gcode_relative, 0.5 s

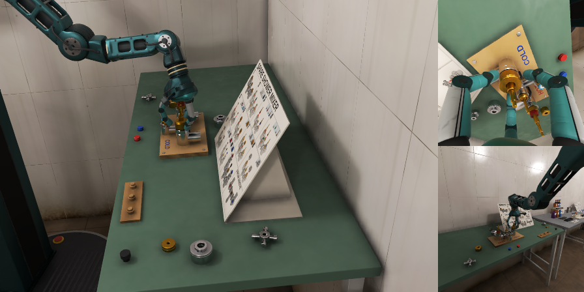R 579 14 944, -11 12 -99, -67 72 16, 50, tips 0 -33 152, 29 17 152, -29 17 153. Base. Camera 871 -1159 1544, -13 86 -50, 99 12 -5

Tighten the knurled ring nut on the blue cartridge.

G91 G1 X1.2 Y-0.5 Z0.4 A-0.2 B-0.4 C32.1 S49.9
